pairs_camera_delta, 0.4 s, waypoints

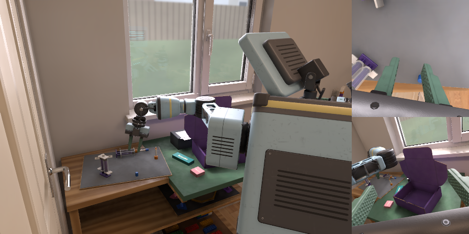R 576 -64 1039, -83 -14 54, 56 -25 79, 110. L -207 158 1209, -20 97 16, 98 20 0, 35. Base. Camera 1484, 1 -93 -36

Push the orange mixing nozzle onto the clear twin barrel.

R: position x=+0 y=+0 z=+0 | L: position x=+47 y=-13 z=+29 rotation rx=+21.3 ry=-10.8 rz=-6.4 | base forward=+0 left=+0 turn_left=+0.0
